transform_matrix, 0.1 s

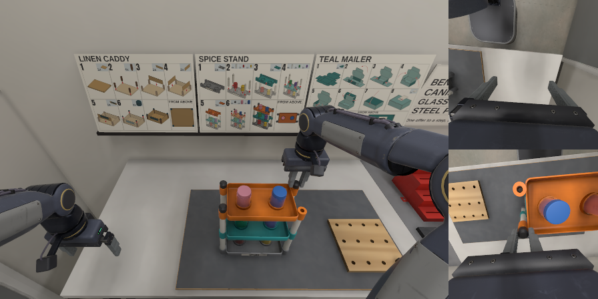R 469 -219 294, 0 0 -100, 0 100 0, 22. L 298 348 217, 0 0 -100, 0 100 0, 110. Base. Head 0 41. Camera 56 1 788, 75 0 -66, 0 -100 0
right matrix: -1.000 0.002 0.000 0.469 0.002 1.000 0.004 -0.219 0.000 0.004 -1.000 0.294; gripper: 0.022
left matrix: -1.000 0.000 -0.001 0.298 0.000 1.000 0.000 0.348 0.001 0.000 -1.000 0.217; gripper: 0.110
base: 0.000 0.000 0.000
head: 0.001 0.716

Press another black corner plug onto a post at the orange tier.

right matrix: -1.000 0.003 0.002 0.468 0.003 1.000 0.005 -0.219 -0.002 0.005 -1.000 0.284; gripper: 0.000
left matrix: -1.000 0.000 -0.002 0.298 0.000 1.000 0.000 0.348 0.002 0.000 -1.000 0.217
head: -0.002 0.717
